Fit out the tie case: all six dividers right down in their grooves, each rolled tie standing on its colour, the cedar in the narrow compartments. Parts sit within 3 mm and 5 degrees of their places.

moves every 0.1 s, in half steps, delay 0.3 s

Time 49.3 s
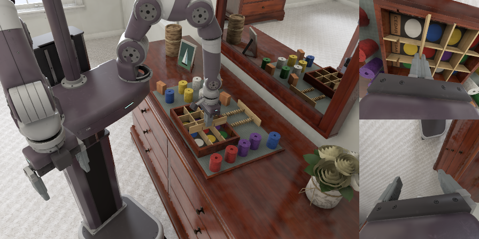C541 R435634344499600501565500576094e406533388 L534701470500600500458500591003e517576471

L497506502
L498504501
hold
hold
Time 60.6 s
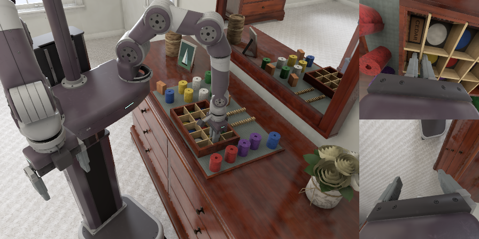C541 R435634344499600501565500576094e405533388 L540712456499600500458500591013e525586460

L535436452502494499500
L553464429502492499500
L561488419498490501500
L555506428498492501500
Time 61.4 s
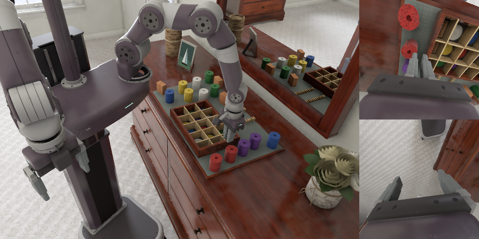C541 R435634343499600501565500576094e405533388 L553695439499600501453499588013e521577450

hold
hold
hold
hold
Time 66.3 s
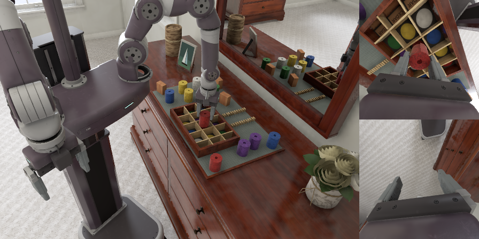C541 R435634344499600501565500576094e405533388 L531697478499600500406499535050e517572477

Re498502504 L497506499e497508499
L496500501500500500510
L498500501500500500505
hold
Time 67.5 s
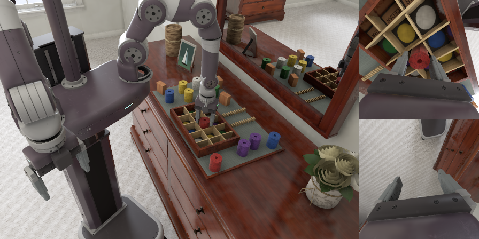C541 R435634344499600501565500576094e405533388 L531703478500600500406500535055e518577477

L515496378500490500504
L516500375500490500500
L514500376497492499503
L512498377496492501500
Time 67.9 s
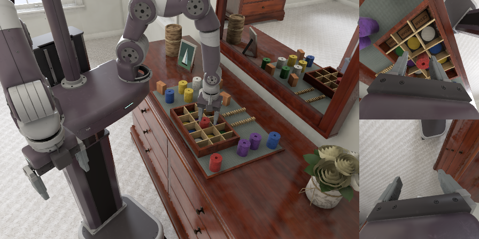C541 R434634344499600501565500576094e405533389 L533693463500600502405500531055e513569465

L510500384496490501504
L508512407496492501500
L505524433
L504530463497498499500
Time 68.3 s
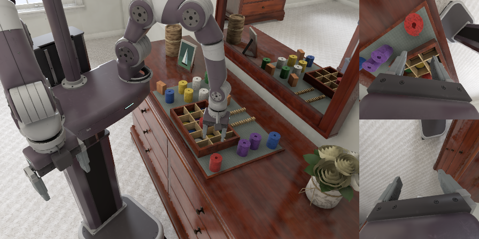C541 R435634344499600501565500576094e405533389 L537693438500600502403499525062e512571448

L500528486497498499500
L499518498
L498506501
hold
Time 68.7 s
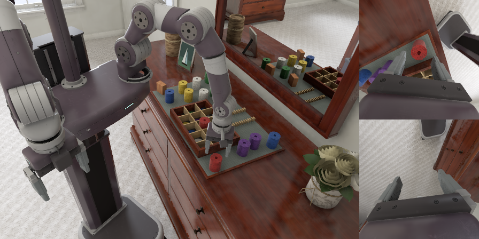C541 R435634343499600501565500576094e405533389 L538697423500600501402499521066e513577439

hold
hold
L498514501
L498530501
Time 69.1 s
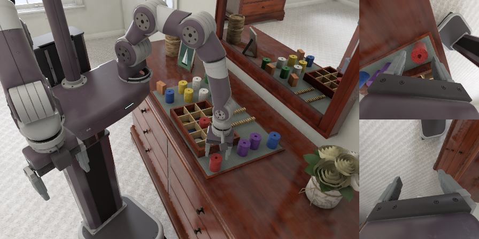C541 R435634344499600501565500576094e405533389 L538700423500600500402500521066e514579439

L497538502
L498534501
L497520502
L498506501
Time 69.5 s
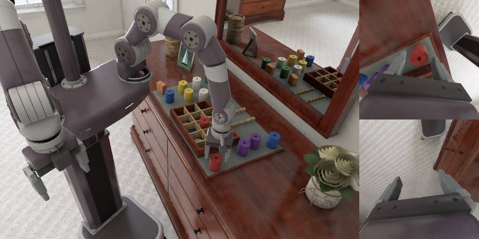C541 R435634344499600501565500576094e405533389 L538704423500600500402499521066e515582438

hold
L498498501500500500478
hold
hold
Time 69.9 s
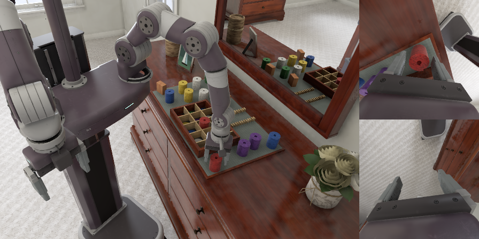C541 R435634344499600501565500576094e405533389 L538708423500600500402500521066e516586437

hold
hold
L498498501500500500492
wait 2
L498482501
L498460501
L498426501
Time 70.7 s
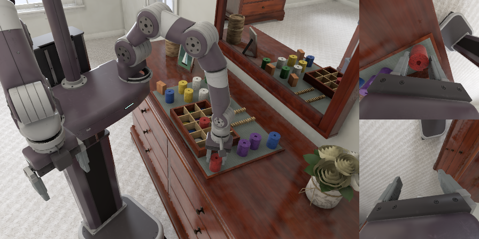C541 R435634344499600501565500576094e405533389 L538708423499600500402499521050e516586437

L493402507
L480408538502502499500
L466434577503504501500
L453466605503506501500
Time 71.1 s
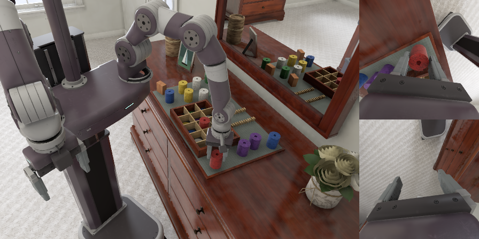C541 R435634344499600501565500576094e405533389 L538700423500600500402500521050e514579439

L448488618503506501500
L444498623501506502500
L444500623499506503500
L443500625499506503500
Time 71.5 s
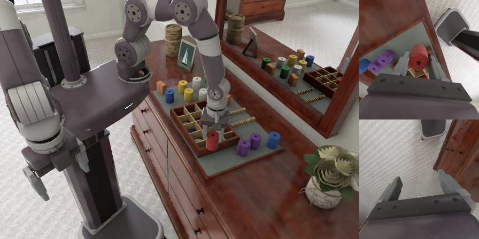C541 R434634344499600501565500576094e405533389 L532686436501600500403501523050e507565448

L443500625500508500500
L443498625500508500500
L443498625500506500500
L440502624503506501500
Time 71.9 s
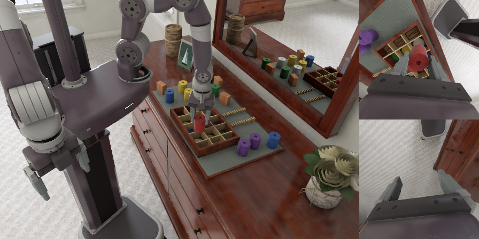C541 R435634344499600501565500576094e405533388 L522685461500600499404500528050e505561464

L443508615506506501500
Re500498500 L454522588e490518563
L470536559504502502500
L484540530
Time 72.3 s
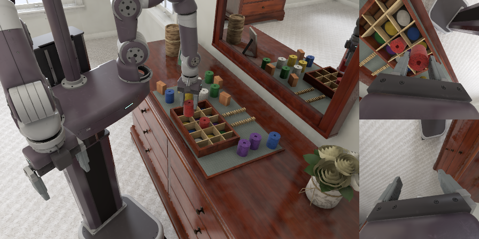C541 R434634344499600501565500576094e405533388 L511685485501600497405502533050e495560482

Re500498500 L494536512503502501500e507534514
L497522502
hold
hold
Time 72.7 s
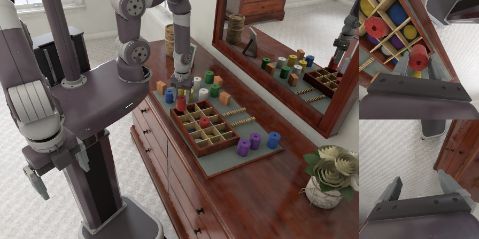C541 R434634344499600501565500576094e405533388 L505691498500600499406500534050e494565493

hold
hold
hold
hold
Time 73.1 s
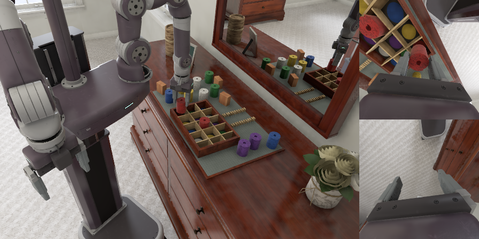C541 R435634344499600501565500576094e405533388 L504694499500600500406500535050e494568493

hold
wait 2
Re500498500 L500514500e501516502
Re500496500 L498532501e506532505
Re502496499 L498546501e511546509
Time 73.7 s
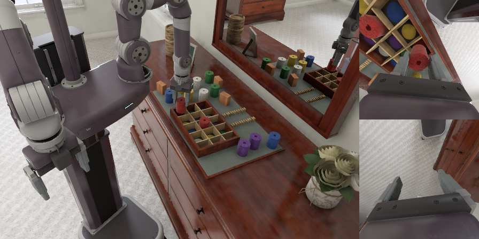C541 R435634344499600501565500576094e405533388 L504694499500600500406500535050e494568493

Re503498498 L500550500e509550506
L499538498
L499520498
L497506499
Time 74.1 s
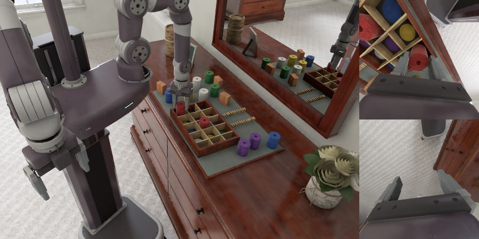C541 R434634344499600501565500576094e406532388 L504701499499600500406500535050e496574494

L498500501500500500510
L498500501500500500505
L500500500
hold
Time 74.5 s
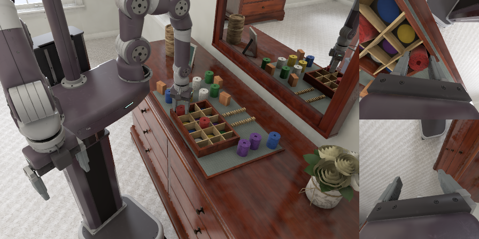C541 R434634344499600501565500576094e406532388 L504706499500600500406500535050e496579494

hold
hold
Re500502500 L498456501e504456502
Re500504500 L496418508e500420507
Re499502503 L483426539501502502500e485430527
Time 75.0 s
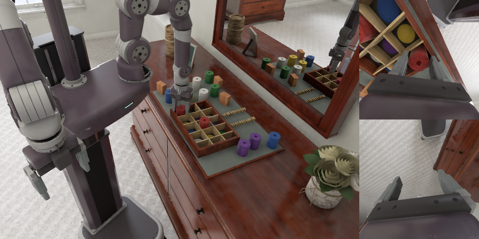C541 R435634344499600501565500576094e406532388 L505706499500600500406500535055e496579494

Re498502501 L466464574501506502500e473466555
L456486601499506503500
L454496609501506504504
L457498610501508502500
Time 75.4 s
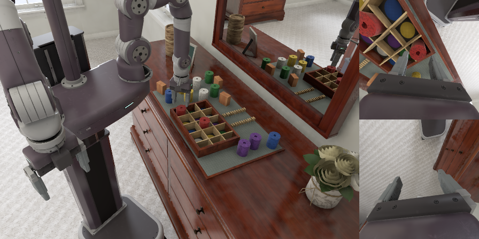C541 R435634344499600501565500576094e406532388 L503694502500600500407500536055e495568497

L461500602500508500504
L469512578500506500500
L477524555500504500504
L488526532
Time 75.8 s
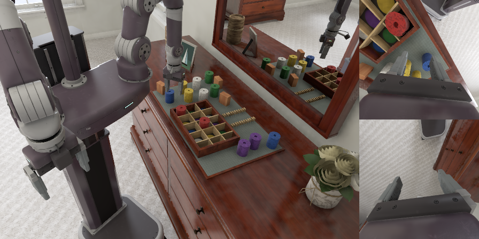C541 R435634344499600501565500576094e406533388 L495693523499600500408500540059e490567515

L496524515
L501514504
hold
hold
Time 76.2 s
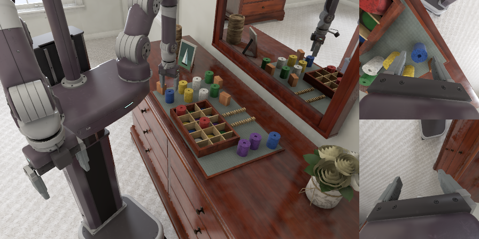C541 R434634344499600501565500576094e406533388 L490698535500600499410501543066e486571529

hold
hold
L499514498
L499530498
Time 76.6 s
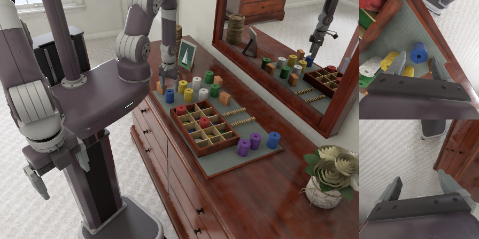C541 R435634344499600501565500576094e406532388 L490700535500600499410500543066e486573529

L499536498
L499532498
L499520498
hold
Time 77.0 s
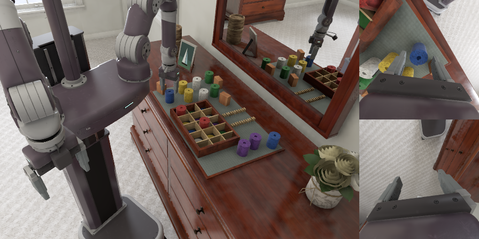C541 R434634344499600501565500576094e406532388 L490703535500600499410500543066e486576529

hold
L499496498502500499478
hold
hold
